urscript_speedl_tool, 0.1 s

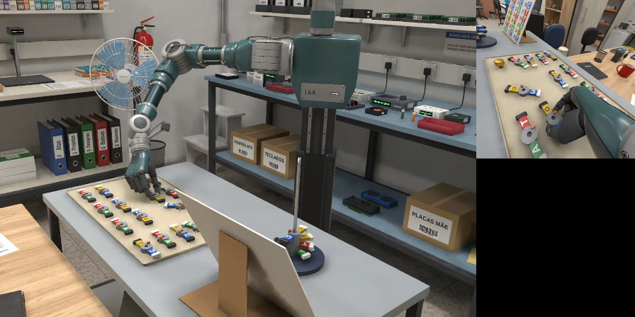R -246 587 1338, 40 91 -12, -28 0 -96, 15, tips 15 26 125, 15 67 126, 6 44 74, -10 40 67, -21 39 60. Base. Camera 1457, 1 33 94, 100 -2 0

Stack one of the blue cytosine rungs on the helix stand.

speedl(in_tool([0.000, 0.000, 0.000, 0.00, 0.00, 0.00]), a=5)
rq_move(255)
set_thumb([0.009, -0.019, 0.009])
set_index([-0.001, 0.027, 0.009])
set_middle([0.000, 0.000, 0.000])
set_ring([0.000, 0.000, 0.000])
set_little([0.000, 0.000, -0.010])
set_base([0.000, 0.000, 0.00])
